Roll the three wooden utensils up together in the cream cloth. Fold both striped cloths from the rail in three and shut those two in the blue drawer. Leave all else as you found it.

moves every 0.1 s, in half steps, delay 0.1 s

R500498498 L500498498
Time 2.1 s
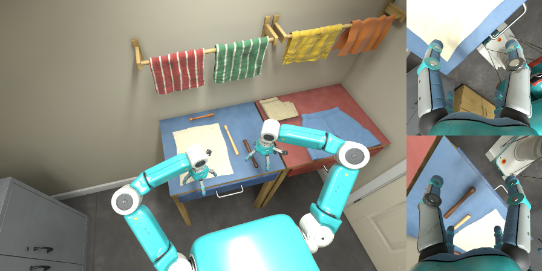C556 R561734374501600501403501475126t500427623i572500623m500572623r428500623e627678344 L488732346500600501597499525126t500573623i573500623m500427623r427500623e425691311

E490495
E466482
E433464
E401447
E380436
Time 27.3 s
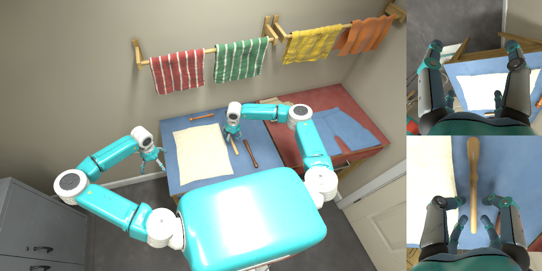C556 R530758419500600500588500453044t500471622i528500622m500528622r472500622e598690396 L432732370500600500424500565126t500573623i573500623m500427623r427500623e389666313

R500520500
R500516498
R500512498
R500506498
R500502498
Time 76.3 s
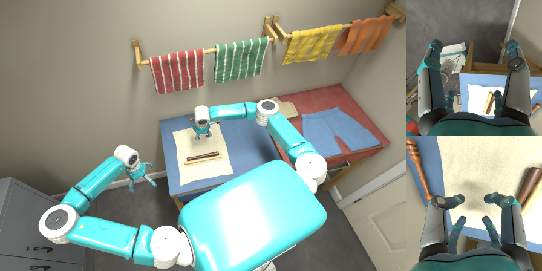C556 R488745419493597523450516415048t500469623i531500623m500531623r469500623e564691405 L421732349500600500412500548126t500573623i573500623m500427623r427500623e389666284

R503498572512504503500t500506498i492500498m500492498r508500498
R503498572512502503500t500501500i499500500m500499500r501500500
R504502571512502503500t500504499i495500499m500495499r506500499
R502508570509502504500t500498501i502500501m500502501r498500501
R501518567507500503500i502500501m500502501
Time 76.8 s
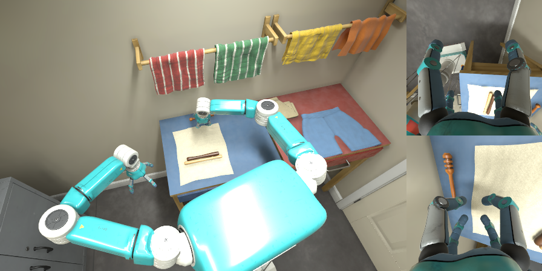C556 R489746439492594533448524418039t500474622i526500622m500526622r475500622e564690405 L421732349500600500412500548126t500573623i573500623m500427623r427500623e389666284

R501524565507500503500
R501528561508500501500
R500528554508500501500r499500500
R499522540506500502500
R501514529504500502500
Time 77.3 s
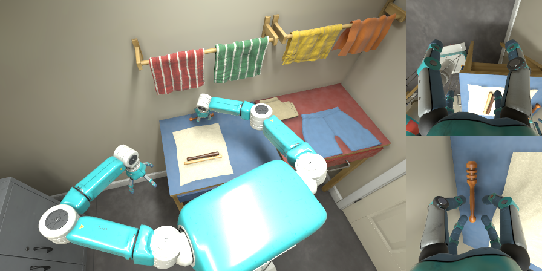C556 R489754456490592538448528419043t500471623i528500623m500528623r472500623e558694402 L421732349500600500412500548126t500573623i573500623m500427623r427500623e389666284

R501506513
R500500504
hold
hold
R501500498
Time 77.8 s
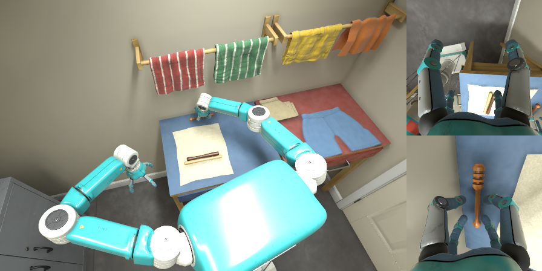C556 R489756459490591539448529420043t500471623i528500623m500528623r472500623e555695400 L421732349500600500412500548126t500573623i573500623m500427623r427500623e389666284

R500504500
R499510502
R499512502
R501514503
R500514504
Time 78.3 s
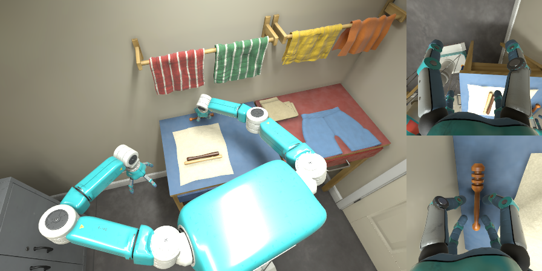C556 R489758460490592539448529420043t500471623i528500623m500528623r472500623e553696399 L421732349500600500412500548126t500573623i573500623m500427623r427500623e389666284

R500514504
R501512503
R499510502
R499506502
hold
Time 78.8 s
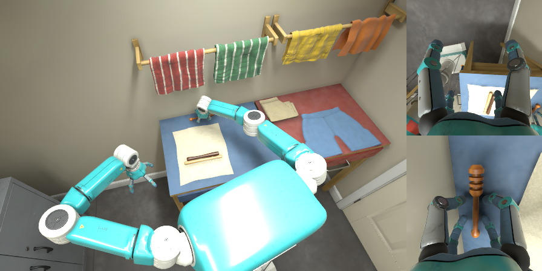C556 R489763461490592539448529420043t500471623i528500623m500528623r472500623e550698397 L421732349500600500413500548126t500573623i573500623m500427623r427500623e389666284

R501498498
hold
hold
hold
R503500499
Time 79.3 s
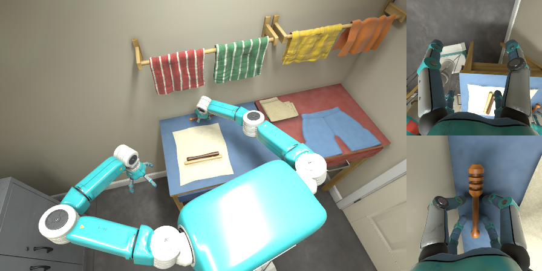C556 R488763461490591539448529420043t500471623i528500623m500528623r472500623e550698397 L421732349500600500413500548126t500573623i573500623m500427623r427500623e389666284

hold
R500502500
R500504500
Ri502500501m500501501
Rm500502501
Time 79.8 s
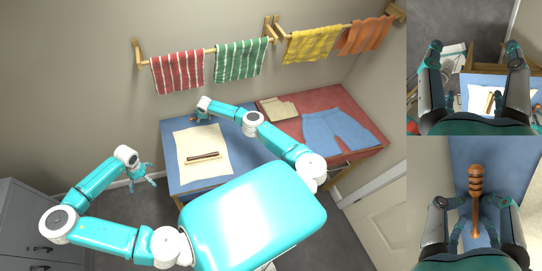C556 R488763461490592539448529420043t500471623i528500622m500528623r472500623e549699396 L421732348500600500413500548126t500573623i573500623m500427623r427500623e389666284

hold
hold
Rt500505500i497500501m500496501r504500500
hold
Rt500505500i496500500m500496500r504500500
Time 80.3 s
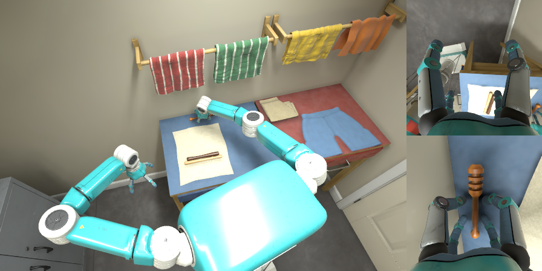C556 R488763461490592539448529420039t500474623i526500623m500526623r473500623e549699396 L421732348500600500413500548126t500573623i573500623m500427623r427500623e389666284

Rt500505500i495500500m500495500r504500500
Rt500501500m500495500r504500500
Ri501500500m500501500r502500500
Rt500504498i496500498m500496498r505500498
Rt500508497i493500497m500493497r508500497
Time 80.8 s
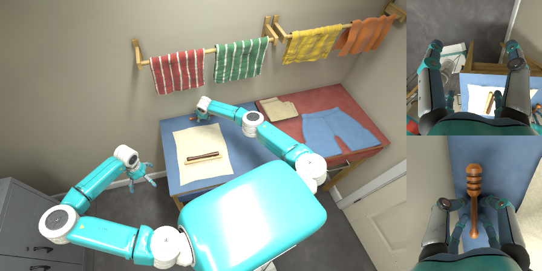C556 R488763461490592539448529420033t500476624i523500623m500522623r476500623e549699396 L421732348500600500413500548126t500573623i573500623m500427623r427500623e389666284

hold
R503498499
Rt500506498
hold
Rt500505498i495500498r505500498
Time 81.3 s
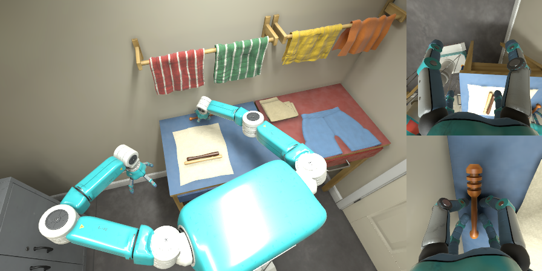C556 R488763461490591539448529420030t500478623i522500622m500522622r478500623e549699396 L421732349500600500413500548126t500573623i573500623m500427623r427500623e389666284

Ri494500498r506500498
hold
hold
hold
hold
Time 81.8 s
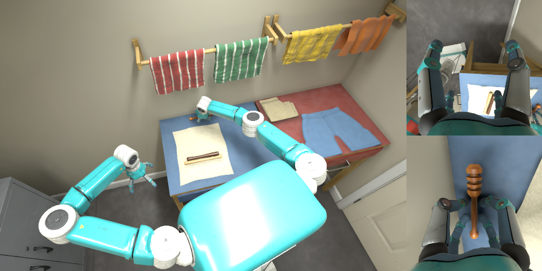C556 R488763461490591539448529420030t500478623i522500622m500522622r478500623e549699396 L421732349500600500413500548126t500573623i573500623m500427623r427500623e389666284

hold
hold
hold
hold
hold
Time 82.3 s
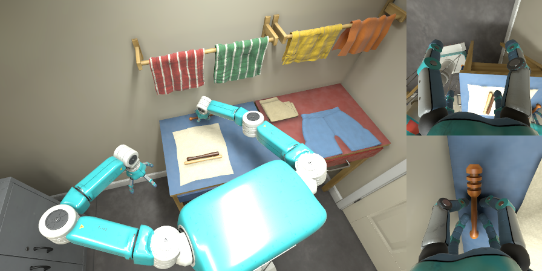C556 R488763461490591539448529420030t500478623i522500622m500522622r478500623e549699396 L421732349500600500413500548126t500573623i573500623m500427623r427500623e389666284

hold
R503496499
R503492497
R502488496i495500498m500494498r505500498
R500486494t500503499i496500499m500496499r503500499
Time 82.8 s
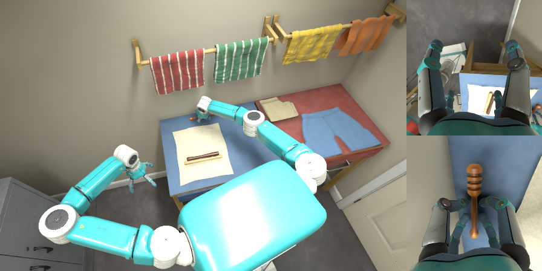C556 R489763461490592539448529420029t500479622i521500622m500521622r478500622e550699397 L421732349500600500413500548126t500573623i573500623m500427623r427500623e389666284

R500482494
R502482494
R503482493
R502484494
R502486496
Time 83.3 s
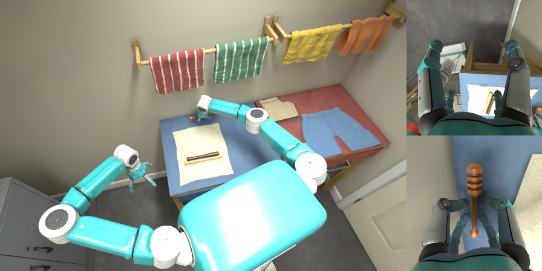C556 R489759460490591539448529420029t500479623i521500622m500521623r478500622e553697399 L421732349500600500413500548126t500573623i573500623m500427623r427500623e389666284

R500488496
hold
hold
hold
R502492486498500499500
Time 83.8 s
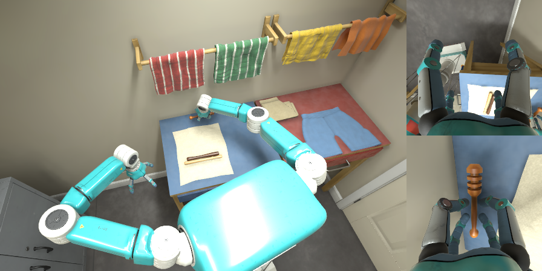C556 R489758460490591539448529420029t500479623i521500622m500521623r478500622e554696400 L421732349500600500413500548126t500573623i573500623m500427623r427500623e389666284

R501484472496500500500
R502478458492500499500
R501474444488502497500
R501470434488502497500
R501470427486500497500
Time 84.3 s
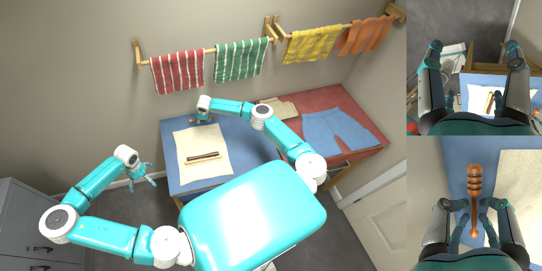C556 R489754449491594533447524418029t500479623i521500622m500521623r478500622e559694402 L421732349500600500413500548126t500573623i573500623m500427623r427500623e389666284

R502476425486500497500
R502480425486502497500
R503488424484502496500m501496498
R503492424484500496500
R503496424486500497500
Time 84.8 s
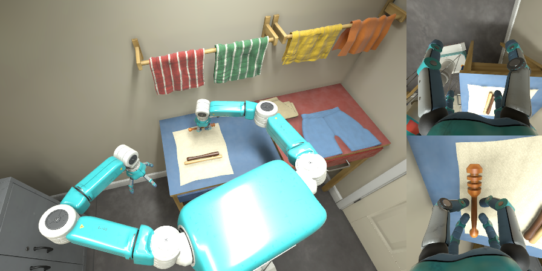C556 R490749429495598521447515417029t500479623i521500622m500521622r478500622e563692404 L421732349500600500413500548126t500573623i573500623m500427623r427500623e389666284

R503498424488502497500
R503500424488502497500
R501502423488502497500
R502506421487502495500
R503510424487500495500
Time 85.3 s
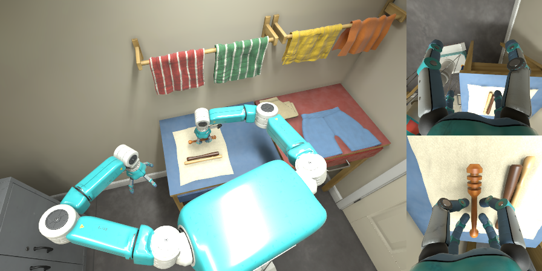C556 R490750408497599510446507416029t500479623i521500622m500521622r478500622e564694404 L421732349500600500413500548126t500573623i573500623m500427623r427500623e389666284

R504510431488500497500
R504510437490502498500
R501510449492502499500m501496499
R502508464494500498500
R501504481m501496499
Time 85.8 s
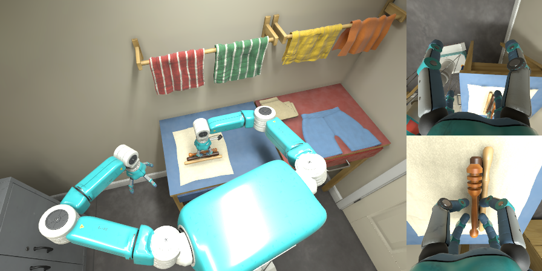C556 R491753392500600500445500416029t500479623i521500622m500521622r478500622e562698403 L421732349500600500413500548126t500573623i573500623m500427623r427500623e389666284

Rm501496499
Rm501496498
Rm501496498
Rm501496498
R501498498m501496499
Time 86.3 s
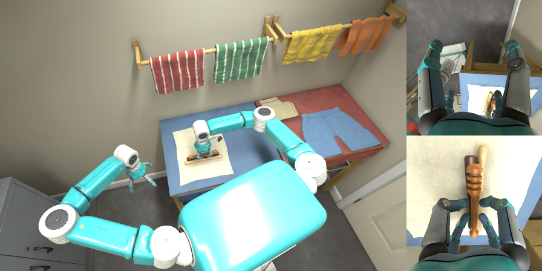C556 R491754390500600500445500416029t500479623i521500622m500521622r478500622e562699403 L421732349500600500413500548126t500573623i573500623m500427623r427500623e389666284

R501500498i495500498m501496499
R501504498m501496499
R501506498m501496498
R502508496m501496499
R502508496m501496499
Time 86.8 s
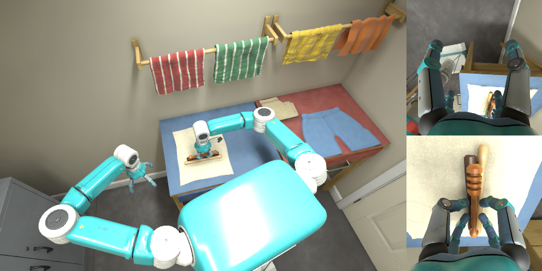C556 R491755390500600500445500416029t500479623i521500622m500521622r478500622e562700402 L421732349500600500413500548126t500573623i573500623m500427623r427500623e389666284

R502508496m501496499
R500508496m501496498
R499508497m501496498
R501508498m502496499
R503508499m502496498r504500498
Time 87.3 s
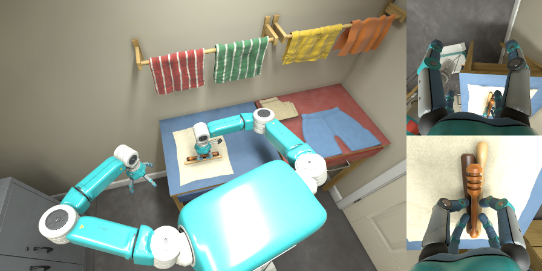C556 R491758390500600500445500416028t500479623i521500622m500521622r479500622e562701402 L421732349500600500413500548126t500573623i573500623m500427623r427500623e389666284

R503508499t500503499i494500498m502495498
Rt500504499i493500498m502494498r505500498
R502506501i494500498m502494498
Rm502494498
Rm502494498
Rt500502499i495500498m501495498r504500499
R502504501t500501500i498500500m500498500r501500500
R502502501t500499500i501500500m500501500r499500500
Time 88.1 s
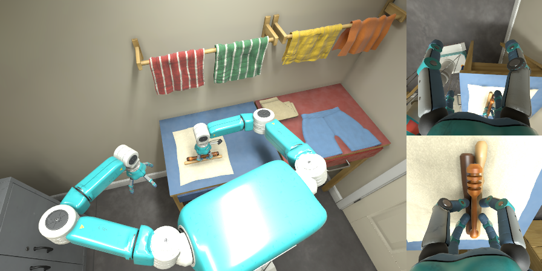C556 R491758389500600500446500416028t500479622i521500622m500521622r479500622e562701402 L421732348500600500413500548126t500573623i573500623m500427623r427500623e389666284

R502500501t500498500i502500500m500502500r498500500
Rt500497500i503500500m500504500r496500500
R500496500t500495500i505500500m500505500r495500500
Rt500491501i510500501m500510501r490500501
Rt500492500m500508501r493500501
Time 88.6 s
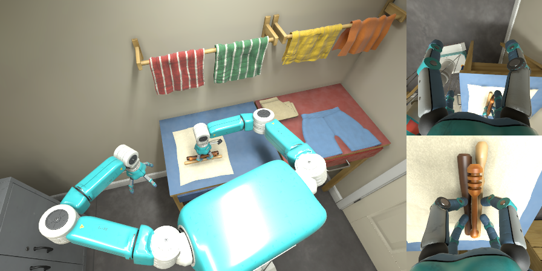C556 R491758389500600500445500416037t500474623i525500622m500525622r474500622e562701402 L421732349500600500413500548126t500573623i573500623m500427623r427500623e389666284

Ri506500501r495500501
Rt500498500
Ri501500500
Rr499500500
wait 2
R503492499
R503488499
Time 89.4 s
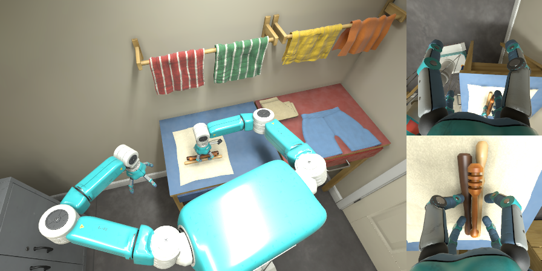C556 R491758389500600500445500416051t500468623i533500623m500532623r468500623e562701402 L421732349500600500413500548126t500573623i573500623m500427623r427500623e389666284

R501482498
R501478498
R505472498500494500500
R513468494500486500500
R527468487500478500500
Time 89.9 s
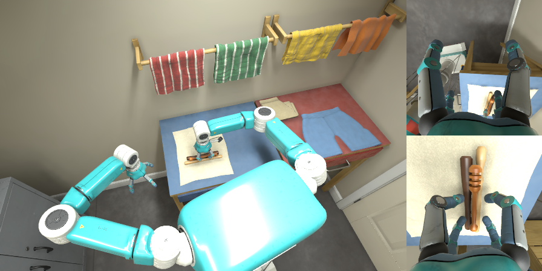C556 R492753389500600500448500415051t500468623i533500623m500532623r468500623e562699403 L421732349500600500413500548126t500573623i573500623m500427623r427500623e389666284

R539470483500476500500
R539476483500478500500
R532482485500484500500
R519490490500492500500
hold
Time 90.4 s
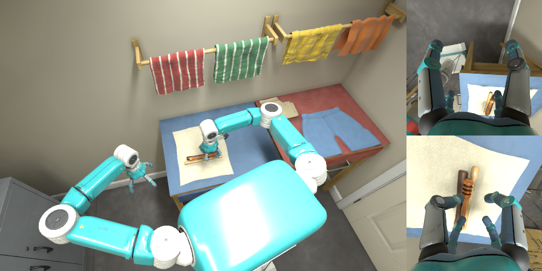C556 R500747386500600500464500407051t500468623i533500623m500532623r468500623e569696406 L421732349500600500413500548126t500573623i573500623m500427623r427500623e389666284

hold
hold
hold
Rt500499500m500501500r499500500
Rt500494502i509500502m500506502r490500502
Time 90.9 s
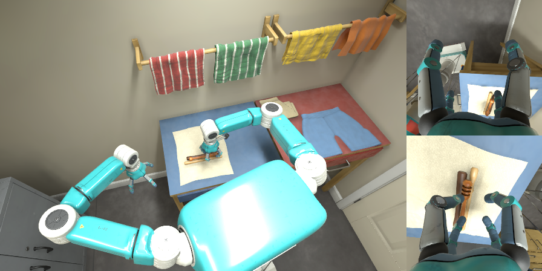C556 R500747386500600500464500407051t500468623i533500623m500532623r468500623e570696406 L421732349500600500413500548126t500573623i573500623m500427623r427500623e389666284

Rt500482504i526500502m500519504r470500502
Rt500470502i552500493m500532502r455500496
Rt500468498i548500489m500533498r449500486
Rt500478496i533500487m500524496r463500484
Rt500488497
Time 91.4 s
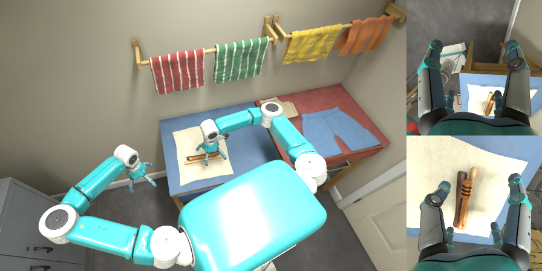C556 R500747386500600500464500407116t500435625i582500619m500565626r418500619e570696406 L421732349500600500413500548126t500573623i573500623m500427623r427500623e389666284

Ri509500493r491500493
Ri508500494
hold
Li504500498r496500498
Li511500494r489500494
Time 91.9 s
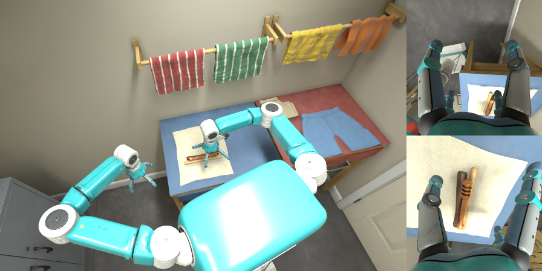C556 R500747386500600500464500407126t500427623i596500609m500573623r404500609e570696406 L421732349500600500413500548126t500573623i573500623m500427623r427500623e389666284

Li516500491r484500491
Li519500488r481500488
hold
Li508500494r492500494
Li504500497r496500497
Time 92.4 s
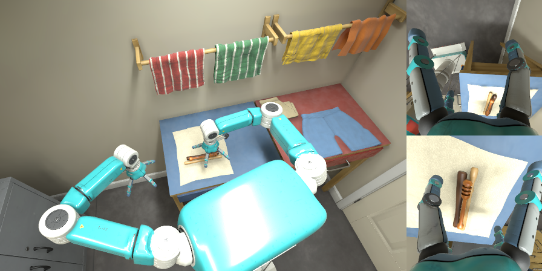C556 R500747386500600500464500407126t500427623i596500609m500573623r404500608e570696406 L421732349500600500413500548126t500573623i593500611m500427623r407500611e389666284

hold
Rt500505500m500496500 Lt500496500m500504500
R503496497500498500500t500512500m500488500 L504498500500502500500t500488500m500512500
R506496496500496500500t500512500 L511500500500504500500t500488500m500512500
R509498495500494500500t500510499m500490499 L516504502500508500500t500490500m500511500
